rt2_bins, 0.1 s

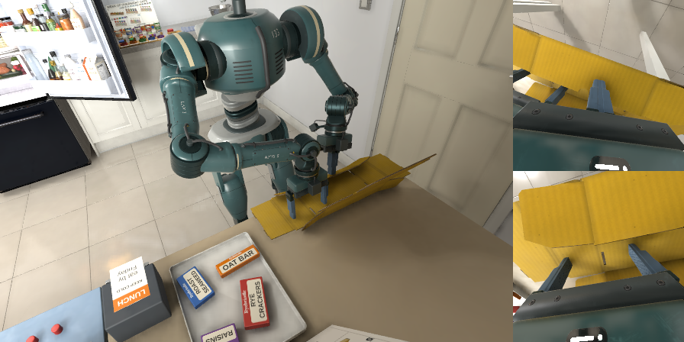R 416 -44 876, 11 -1 -99, 7 100 0, 104. L 357 103 907, 26 -25 -93, 9 97 -23, 0. Base. Camera 866 -446 1513, -69 36 -63, 52 85 -8

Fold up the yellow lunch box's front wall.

0 128 128 128 128 128 128 14 130 128 126 128 128 128 255 128 128 128
